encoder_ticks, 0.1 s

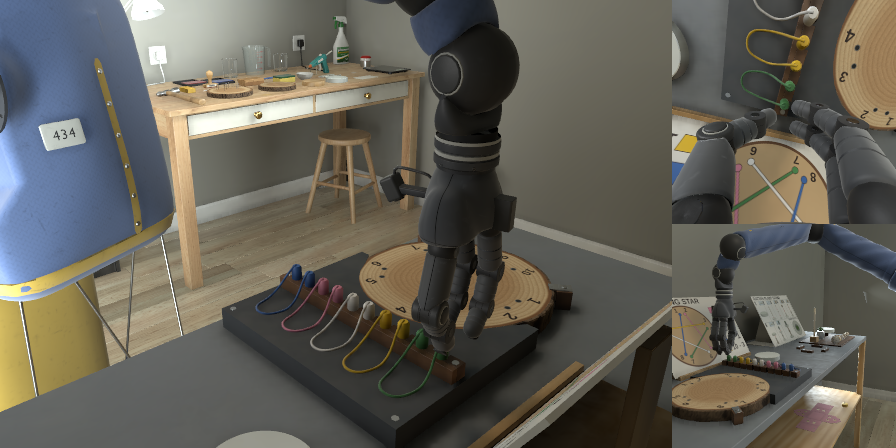R joints 125 25 -126 95 -66 30 75, 822 -138 64, -1 3 -100, 14 99 3, 18, tips 0 -21 176, 15 19 178, -15 19 178. Torso joints 482. Camera 958 -666 397, -43 82 -38, 89 46 -1
3465,2329,616,3127,1300,2391,2903,18,0,-21,176,15,19,178,-15,19,178,482

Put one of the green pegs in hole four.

3455,2331,617,3132,1305,2379,2908,18,0,-21,176,15,19,178,-15,19,178,482
